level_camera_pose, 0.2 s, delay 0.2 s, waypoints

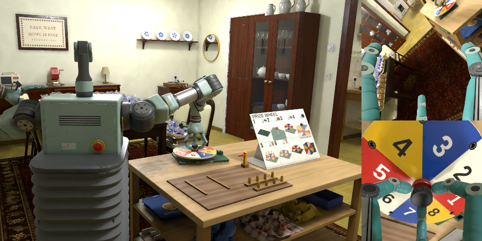R 87 509 1695, 0 100 0, 87 0 50, 39, tips 0 -27 133, 23 13 132, -24 14 132. L -718 255 1608, 82 35 46, 41 21 -89, 142, tips 0 82 147, 71 -41 147, -71 -41 147. Base. Camera 572, 0 20 98, 100 -2 0
R522627674500600500587500550039t500500500i500500500m500500500 L320564652582535546541521411142t500500500i500500500m500500500 B500500500

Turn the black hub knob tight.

R522627674500600500566500575029t500502500i493497500m505497500 B500501500
